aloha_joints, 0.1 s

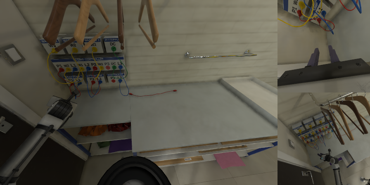R joints -108 84 85 125 -36 -61 -11, 677 392 199, 73 50 -47, 5 -72 -69, 32. Torso joints 569. Base. Camera 253 -9 607, 74 -8 -67, -11 -99 0
[-1.884, 1.474, 1.479, 2.190, -0.631, -1.067, -0.192, 0.29, 0.569, 0.000, 0.000, 0.000]

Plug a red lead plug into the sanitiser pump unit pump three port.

[-1.787, 1.424, 1.500, 2.292, -0.581, -1.278, -0.398, 0.29, 0.569, 0.000, 0.000, 0.000]
